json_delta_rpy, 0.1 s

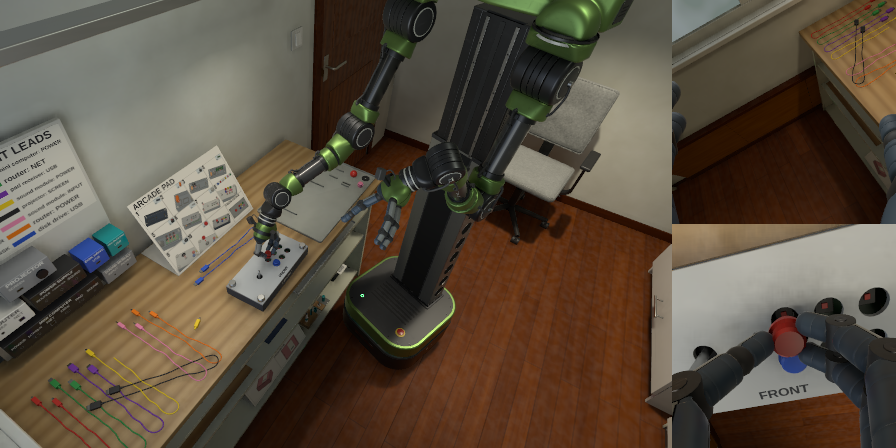R 630 -227 86, -1 0 -100, -97 -25 1, 14, tips 0 -15 145, 12 16 147, -12 17 147. L 597 166 522, 85 5 -53, -16 -93 -34, 126, tips 0 75 145, 12 -75 147, -12 -74 146. Base. Camera 1092 574 1184, -49 -50 -72, -76 65 7

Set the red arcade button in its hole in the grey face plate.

{"right": {"position": {"x": -0.1, "y": -0.3, "z": -0.4}, "grip": 0.00}}
